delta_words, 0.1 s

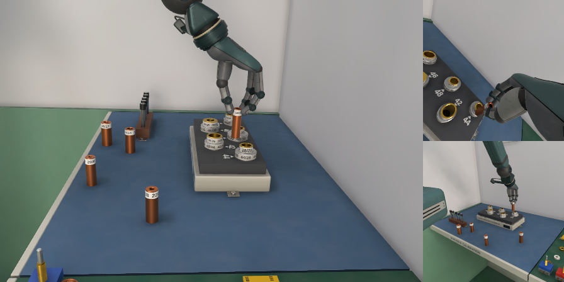R 59 195 738, 0 100 0, 98 0 17, 10, tips 15 34 125, 24 59 126, 7 59 125. Camera 356, 2 34 94, 100 -5 0

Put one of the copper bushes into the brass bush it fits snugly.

R left 16 up 1 away 54 ccw 5 close 10t500508498i499497499m499496498
